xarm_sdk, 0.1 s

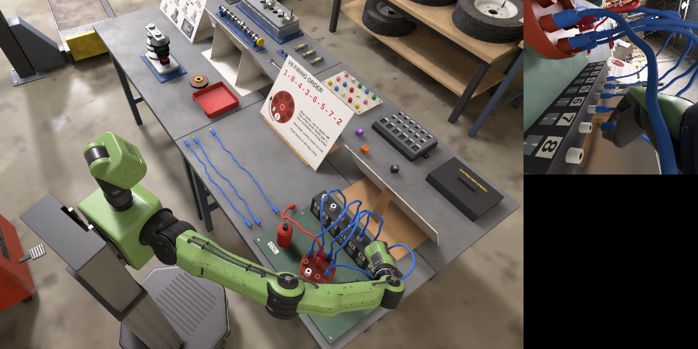R 482 -646 993, 69 -21 -69, 39 92 12, 2, tips 17 36 123, 16 61 125, 7 45 63, -10 43 56. Base. Camera -151 -642 2113, 46 36 -81, 61 -79 0
arm.set_servo_cartesian([482.2, -646.5, 993.4, 170.6, 45.5, 150.3])
arm.set_gripper_position(16)
arm.move_thumb(16.6, 35.8, 123.3)
arm.move_index(15.8, 60.5, 124.7)
arm.move_middle(6.8, 44.8, 62.6)
arm.move_ring(-10.0, 43.3, 56.0)
base.move(0.0, 0.0, 0.0)

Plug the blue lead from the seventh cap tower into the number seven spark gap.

arm.set_servo_cartesian([482.6, -649.4, 990.0, 170.5, 45.5, 149.2])
arm.set_gripper_position(0)
arm.move_thumb(19.4, 71.8, 104.4)
arm.move_index(23.6, 22.5, 101.7)
arm.move_middle(6.7, 44.3, 63.3)
arm.move_ring(-9.9, 43.4, 56.0)
base.move(0.2, 0.0, 0.0)
